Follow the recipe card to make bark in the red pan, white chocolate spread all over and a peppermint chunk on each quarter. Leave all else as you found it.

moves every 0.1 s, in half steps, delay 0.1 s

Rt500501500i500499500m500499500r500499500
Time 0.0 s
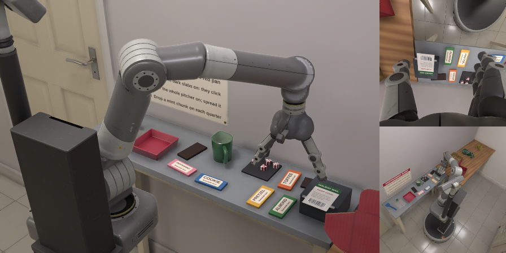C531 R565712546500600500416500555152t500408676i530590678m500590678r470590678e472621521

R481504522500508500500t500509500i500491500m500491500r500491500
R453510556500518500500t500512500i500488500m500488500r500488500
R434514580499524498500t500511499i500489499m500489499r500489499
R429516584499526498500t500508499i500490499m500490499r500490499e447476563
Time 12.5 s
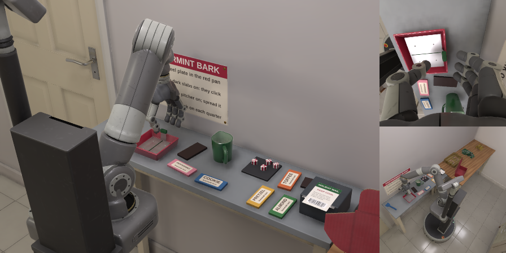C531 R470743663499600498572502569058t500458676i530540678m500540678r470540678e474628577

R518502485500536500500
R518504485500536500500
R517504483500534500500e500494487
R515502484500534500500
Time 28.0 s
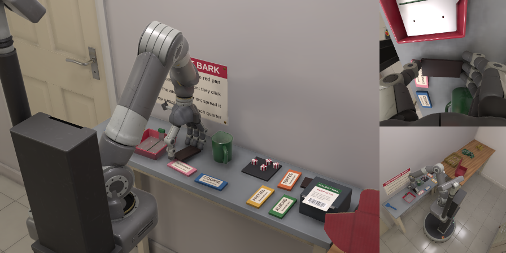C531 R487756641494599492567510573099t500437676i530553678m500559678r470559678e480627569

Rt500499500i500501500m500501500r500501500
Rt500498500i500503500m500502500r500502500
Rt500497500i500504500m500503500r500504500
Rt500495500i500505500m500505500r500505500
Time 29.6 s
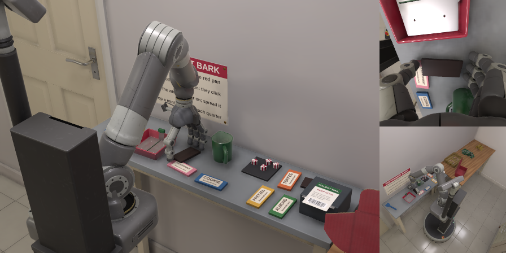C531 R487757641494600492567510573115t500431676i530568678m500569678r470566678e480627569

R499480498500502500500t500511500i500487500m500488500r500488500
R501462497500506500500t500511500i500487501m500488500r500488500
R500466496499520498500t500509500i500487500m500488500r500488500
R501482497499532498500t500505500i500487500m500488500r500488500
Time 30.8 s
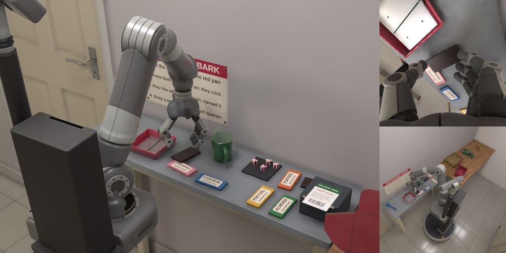C531 R487748639496600494597505524068t500450676i530541678m500542678r470541678e469622565

R502494495499536496500t500505500
R501494497497536497500t500501500
R501496497497538497500t500504500i500497500m500497500r500498500
R502498499497536499500t500503500i500500501m500500499r500501500
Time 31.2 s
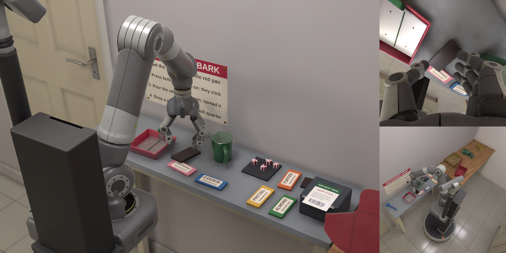C531 R488746638497600494600503495063t500454676i530541678m500541678r470540678e467621565

R504498499497536499500t500504500i500499500m500499500r500499500
R504500499497536497500t500501500i500501500m500501500r500501500
R502502499497538497500
R502504499497538497500
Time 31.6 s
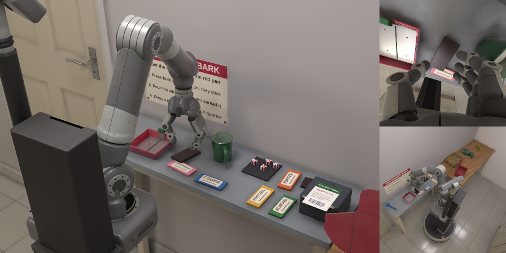C531 R488746638497600492594501467059t500457676i530540678m500540678r470540678e466621566

R504506500497536499500
R504506500496534500500
R504506499496530500500
R503506501497524499500
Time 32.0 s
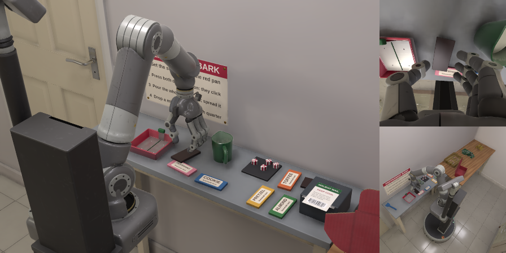C531 R489747638495599491581498441059t500457676i530540678m500540678r470540678e466621568

R503504501499514498500
R500500500500504500500
hold
R500500500
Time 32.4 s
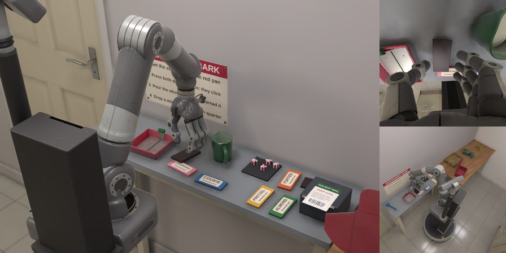C531 R489748638495599490573497432059t500457676i530540678m500540678r470540678e466622569

hold
hold
R498518501
R496538501
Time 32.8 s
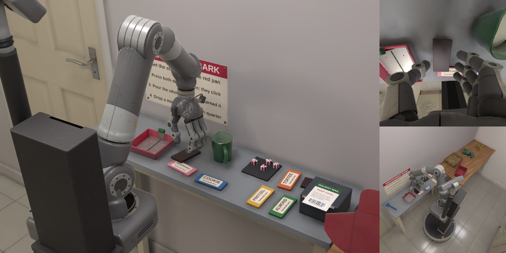C531 R489748638494599490573497432059t500457676i530540678m500540678r470540678e467622569

R498538501
R500528500e518510508
R500520500
R500518500
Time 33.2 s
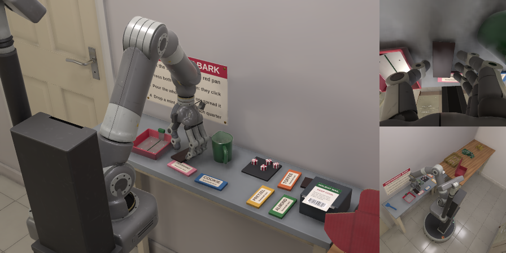C531 R489755638495599490574497432059t500457676i530540678m500540678r470540678e470624572

R500512500
hold
hold
Rt500504500i500496500m500496500r500496500
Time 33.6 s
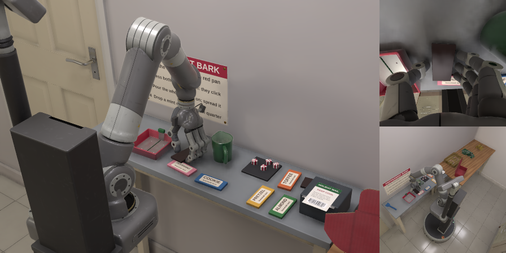C531 R489758638495599490573497432059t500457676i530540678m500540678r470540678e471625573

Rt500505500i500495500m500495500r500495500
Rt500505500m500495500r500495500
Rt500505500i500495500m500495500r500495500
Rt500506500i500495500m500495500r500495500
Rt500501500i500495500m500501500r500499500
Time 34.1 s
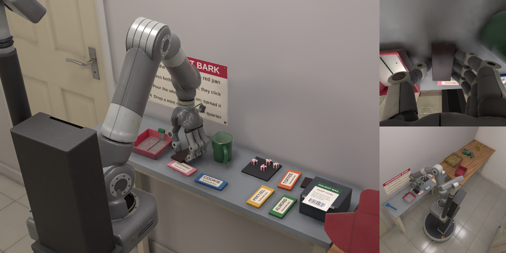C531 R489758638495599490573497432050t500462676i530536678m500535678r470535678e471625573

Rt500503499i500499500m500499500r500499500
Rt500508498i500498499m500496499r500497499
Rt500512497i500495499m500493499r500494499
Rt500513497i500494499r500493499
Ri500493499m500493499
Rr500493498
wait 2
R498482501
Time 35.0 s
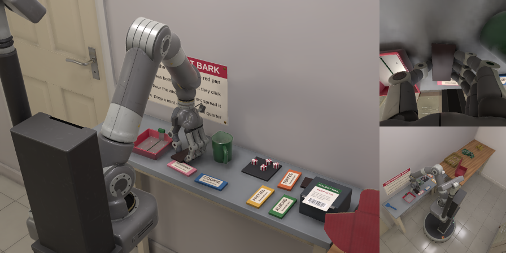C531 R489758638495599490573497432047t500463676i530534678m500534678r470534678e471625573

R494462502
R478444510502498499500
R460438519503494497500
R440448529505490496500
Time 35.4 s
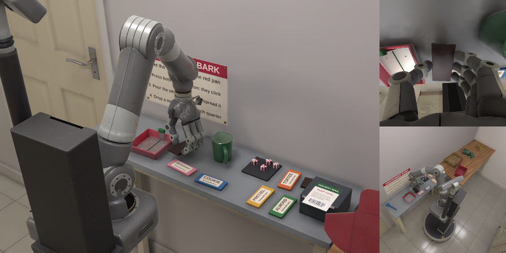C531 R486749640495599491574497433047t500463676i530534678m500534678r470534678e467623570

R425462534507488495500
R419480539507488495500
R415494540506490498500
R424500537506490498500
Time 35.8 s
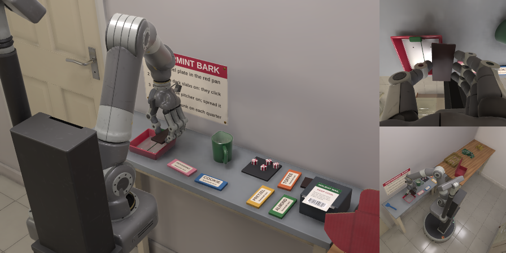C531 R469742648500600496580497440047t500463676i530534678m500534678r470534678e458620568

R437500532506492498500
R453498522504494499500
R470500516e503502507
R486500507503498501500
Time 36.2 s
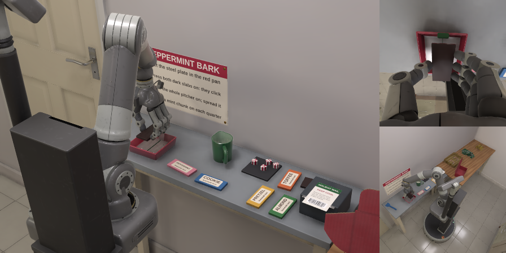C531 R456742654502600498583498444047t500463676i530534678m500534678r470534678e456620571

hold
R500498500
hold
hold
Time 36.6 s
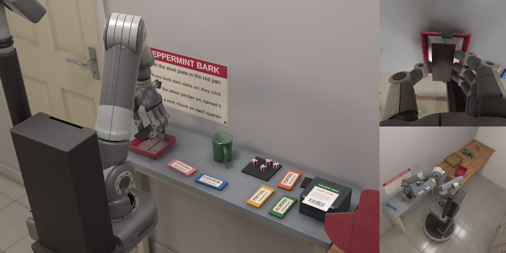C531 R455742655501600499583499445047t500463676i530534678m500534678r470534678e456620572

hold
R500520500
R500540500
R500544500
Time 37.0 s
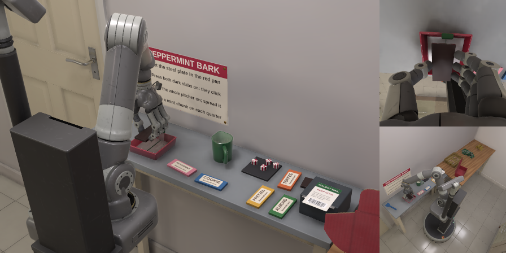C531 R455745655501600499583499445047t500463676i530534678m500534678r470534678e457621573

R500540500
R503532501
R504524505
R501516504
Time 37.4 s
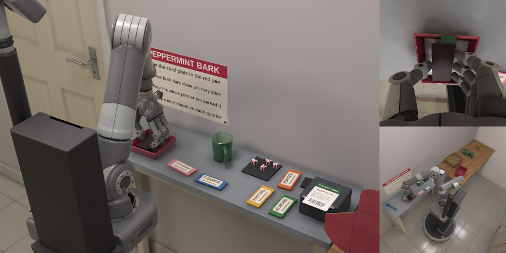C531 R456753656501600499583499445047t500463676i530534678m500534678r470534678e460623578

R501512502t500509498i500495499m500495499r500495499
Rt500503500i500498500m500498500r500498500
R500502500t500499500i500501500m500501500r500501500
Rt500498500i500502500m500502500r500502500
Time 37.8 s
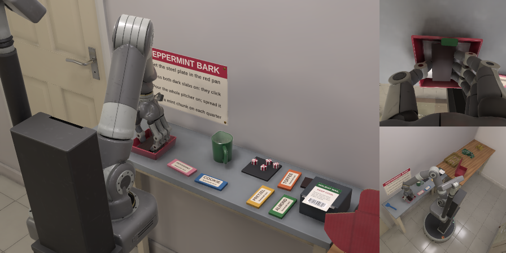C531 R456756656501600499583499445049t500463676i530535678m500534678r470534678e461624580

Rt500498500i500503500m500503500r500503500
hold
hold
R499496498507500514500
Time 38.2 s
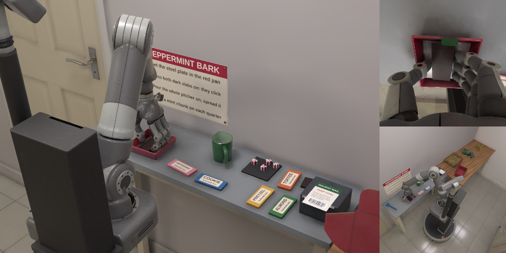C531 R456756656501600499583499445053t500461676i530537678m500537678r470537678e461624580

R501492497517500528500
R504490499520500531500
R499490503520500531500e548500458
R491492505519500527500
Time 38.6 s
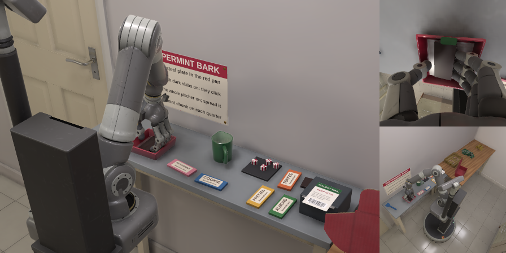C531 R455754656483598511582520446053t500461676i530538678m500537678r470537678e465623574

R490494508515500522500
R488498509509500514500
R492498507
R498484501
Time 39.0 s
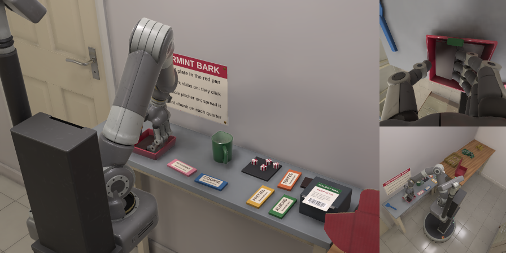C531 R453753658470593520578536448054t500461676i530538678m500537678r470537678e473624569

R501470497499500498500
R483476511495500491500
R461490527491500486500
R456506531491500488500
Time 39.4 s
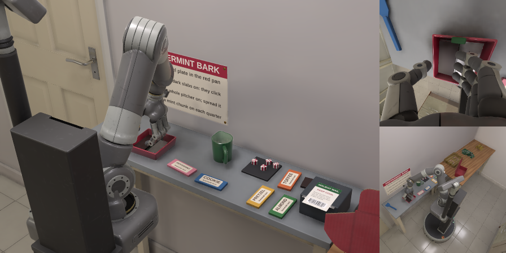C531 R451748659473594519579533448054t500461676i530538678m500538678r470537678e469623568

R467516521495500493500
R485524510
R495530504
R500530500
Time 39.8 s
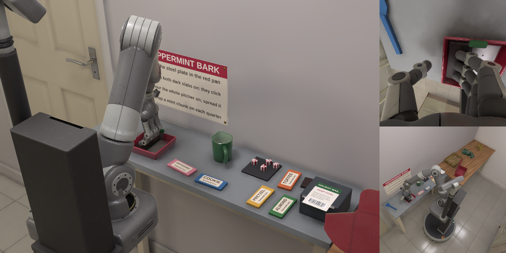C531 R444752664479597514581526447053t500461676i530537678m500537678r470536678e466624576

R499534498
R496534500m500504501r500504501
R494528502i500506502m500506502r500506502
R494502502m500508503r500508503e513502495
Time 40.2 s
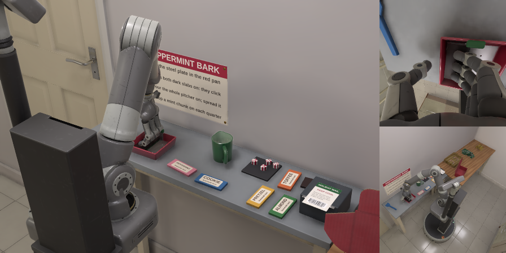C531 R445753663481597514581524446049t500461676i530533676m500533676r470532676e466625577

R494476502502500506500i500508503m500508503r500509504e506494481
R497474499i500506502m500507502
Ri500501500m500501500r500501500
Ri500498499m500498499r500497499
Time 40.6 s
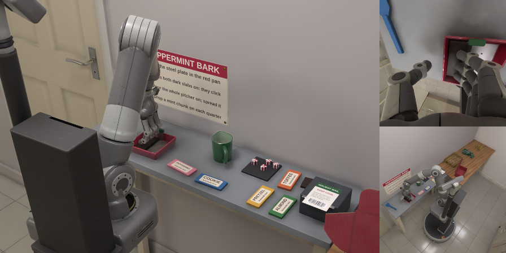C531 R444749663479597514580525446057t500461676i530540679m500541679r470541680e465624575

Rm500497499
Rr500498499
R496504501500498500500i500499500
R493512505
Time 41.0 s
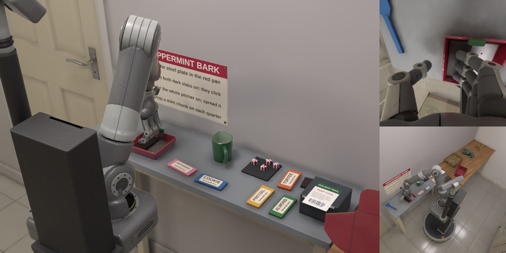C531 R444749664478597514580526447054t500461676i530538678m500538678r470538678e466624575

R493520505
R498526501
R499528498
R497534499
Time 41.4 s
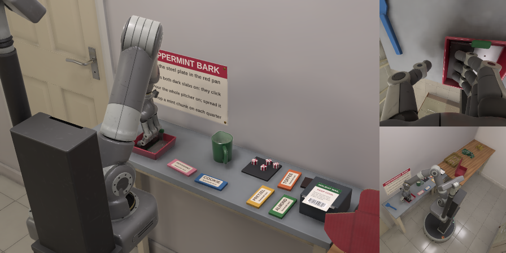C531 R444753664479597514581525447052t500461676i530535677m500536677r470535677e467625577

R496536501r500504502
R494538502i500506502m500505503
Rm500507504r500507504
R494530502i500509504m500508504r500509504
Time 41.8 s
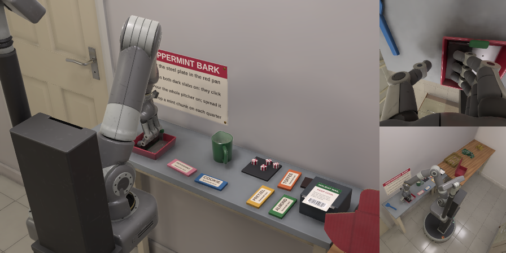C531 R444753664481597513581523446049t500461676i530532676m500532676r470532676e466625578

R494502502i500510504m500509504r500510504
R494476502i500511504m500510504r500511504
R497476499i500509502m500508502r500509502
R500486500i500501500m500500499r500500499
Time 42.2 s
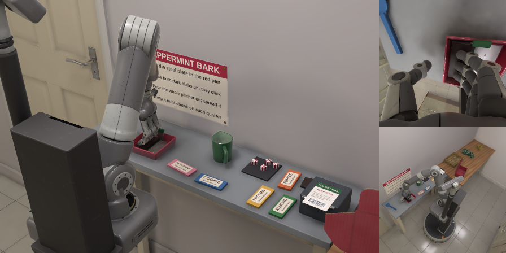C531 R443751664480597513581524447056t500461676i530540680m500540679r470540679e465624577

Ri500496498m500496498r500496498
Ri500495498
R499494498
R503468497r500498500
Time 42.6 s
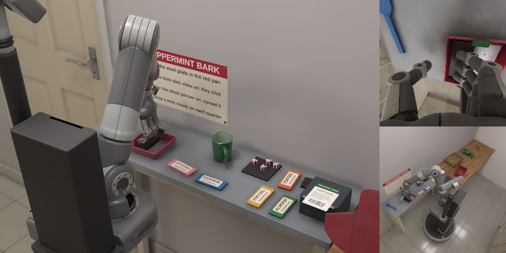C531 R443749664478597514581526447055t500461676i530539678m500538678r470539678e465624575

R509444495500498500500t500496500i500503500m500503500r500503500e490484467
R523444487499484498500t500487500i500512500m500512500r500512500
R539460479499470498500t500479500i500520500m500520500r500520500
R548468474497464499500t500475500i500524500m500524500r500524500
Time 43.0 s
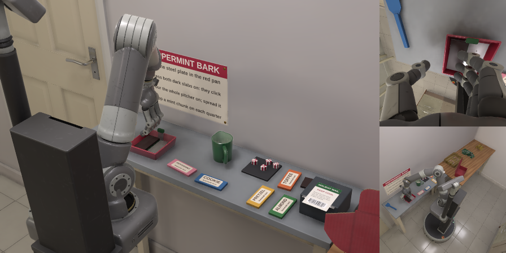C531 R447739662478597513585525454068t500454676i530545678m500545678r470545678e463621570

R551470470497464497500
R555474469499462496500t500489499
R555476469499462498500
R555478469497464497500
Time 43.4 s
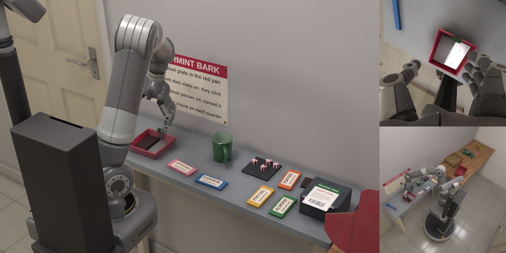C531 R458732655478597506595523480109t500433676i530565678m500565678r470565678e465620564

R555482469497464497500
R557488470499462496500
R559490469499462496500e518504487
R556494468499464496500
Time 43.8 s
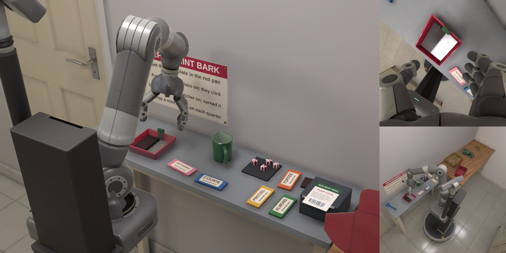C531 R471729648480598499598520508110t500432676i530565678m500565678r470566678e466620561

R557498470499464496500
R559500469500462496500
R561500469501462497500
R561500469501464497500
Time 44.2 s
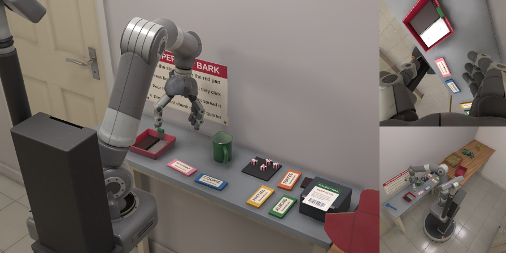C531 R484728641483598494592518536110t500432676i530565678m500565678r470566678e470620558

R559500469500464496500
R559500469500464496500e518504487
R559500469501464497500
R561500469501462497500
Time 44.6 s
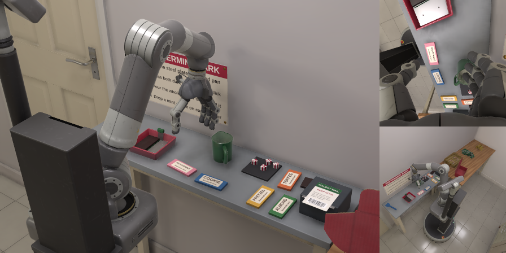C531 R497728634487599491579515560110t500432676i530565678m500565678r470566678e473621555

R559500469501462497500
R559500469501464497500
R561500469501464497500
R561500469501464497500
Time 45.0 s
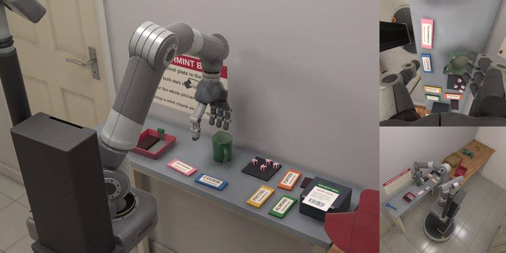C531 R511728627492599490558513580110t500432676i530565678m500565678r470566678e476622552

R558500467503464497500
R559500469503464497500
R559500469503464497500e520508480
R559502469502464499500
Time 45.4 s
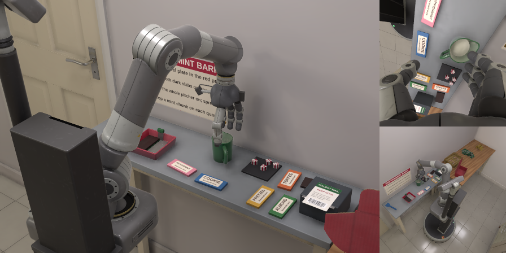C531 R525728620496599490533511594110t500432676i530565678m500565678r470566678e479622549

R561504469502464499500
R561506469504462499500
R559504469504462499500
R559506469502464499500
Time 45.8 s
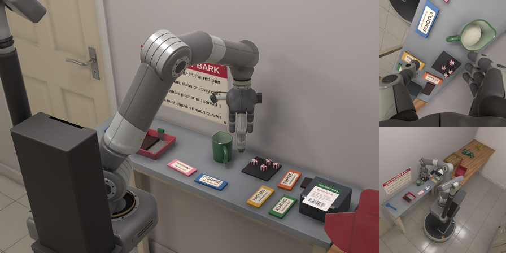C531 R538729613499600492505508600110t500432676i530565678m500565678r470566678e484625544

R562506471502464499500
R562508471504464499500
R560508471504464499500e531520475
R560508471502464499500e535524474
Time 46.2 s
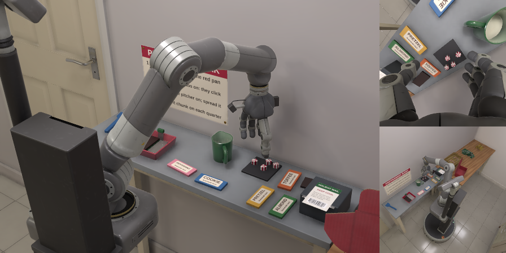C531 R552730606501600495477506597110t500432676i530565678m500565678r470566678e490628540

R562510471502464499500
R562510471503464501500
R560510471503464501500
R562510471503464501500
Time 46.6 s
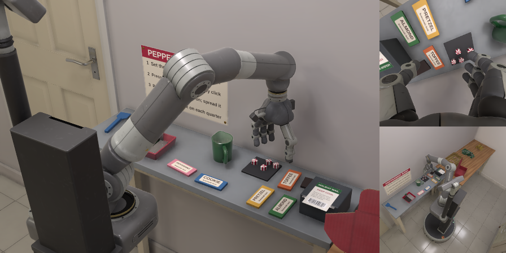C531 R565732600501600497450503587110t500432676i530565678m500565678r470566678e498634535

R560510471503464501500
R560512471503462501500
R560518471503464501500
R562530466502468499500
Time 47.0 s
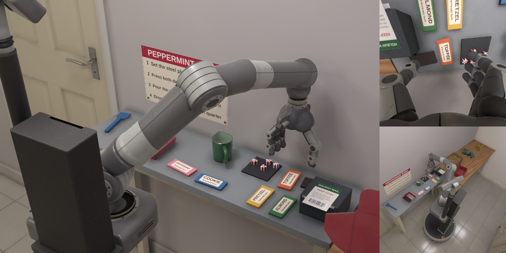C531 R577735594500600499430501571110t500432676i530565678m500565678r470566678e505641531

R565542463502470499500e541548485
R559548465500476500500e540550487
R550550468499482498500
R535538478499488498500
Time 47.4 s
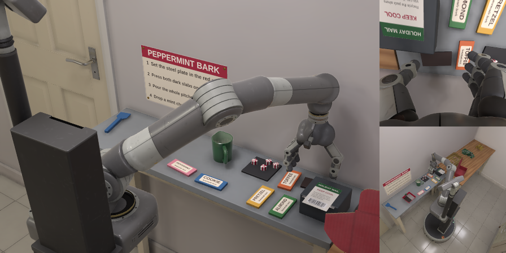C531 R592745585499600500415499552110t500432676i530566678m500565678r470566678e514651529

R522524485499492498500
R511512494
hold
R500498500
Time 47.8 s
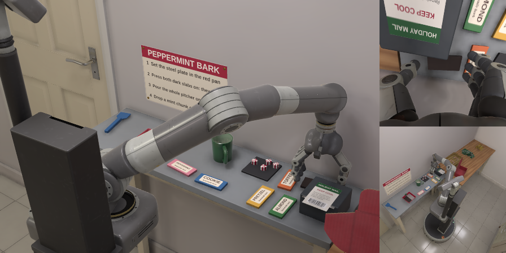C531 R597750582500600500412500547110t500432676i530566678m500565678r470566678e518656528

hold
R500500500
hold
R498502501
R498520501
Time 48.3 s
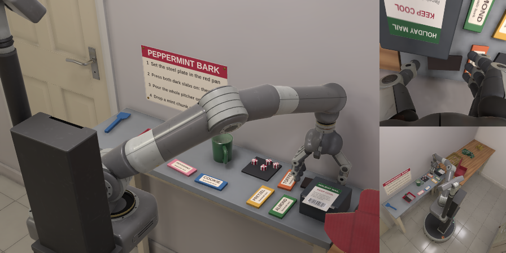C531 R597750582500600500412500548110t500432676i530566678m500565678r470566678e518656528

R500536500
R500536500
R500524500
R507512495
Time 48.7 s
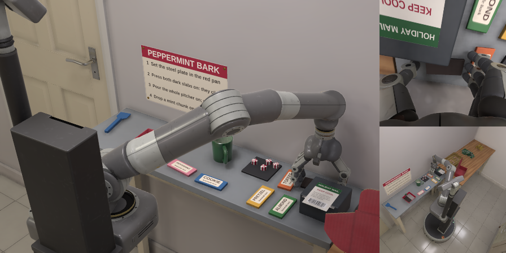C531 R597756582500600500412500548110t500432676i530566678m500565678r470566678e519658528

R514504493
R511502494
hold
R496504501
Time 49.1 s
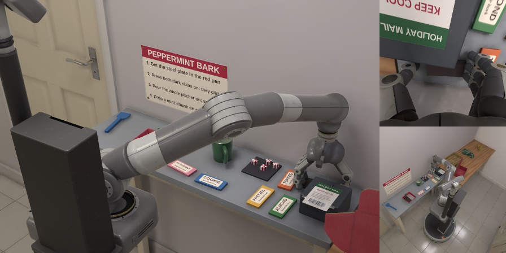C531 R599757581500600500412500548111t500432676i530566678m500566678r470566678e520660528

R493508505
R495510504501500502500
R498508501501500504500
R500506500
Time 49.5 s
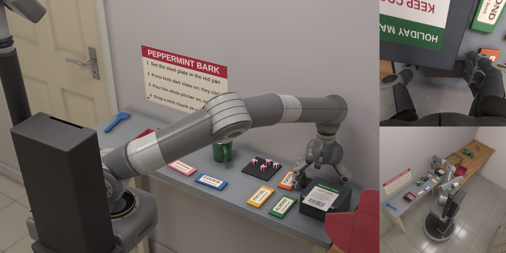C531 R598759582499600500412499548111t500432676i530566678m500566678r470566678e520660528

R500504500
hold
Rt500507500i500496500m500496500r500496500
Rt500508500i500495500m500495500r500495500
